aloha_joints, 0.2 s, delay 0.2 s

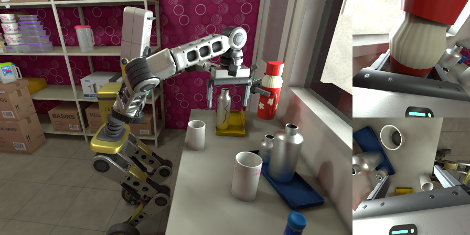R joints -28 139 44 72 -51 106 101, 440 -339 1061, 0 0 -100, -99 -12 0, 110. L joints 109 13 -127 54 -132 -16 74, 728 -3 981, 69 -71 -16, -72 -70 0, 88. Torso joints 229. Base. Camera 296 -1010 1340, -4 90 -44, 100 3 -2
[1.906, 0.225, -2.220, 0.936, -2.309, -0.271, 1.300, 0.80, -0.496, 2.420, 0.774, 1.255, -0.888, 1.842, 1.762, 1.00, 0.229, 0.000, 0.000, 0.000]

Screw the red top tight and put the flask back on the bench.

[1.762, 0.320, -2.079, 0.901, -2.280, -0.161, 1.106, 0.71, -0.493, 2.418, 0.774, 1.260, -0.889, 1.841, 1.764, 1.00, 0.229, 0.000, 0.000, 0.000]
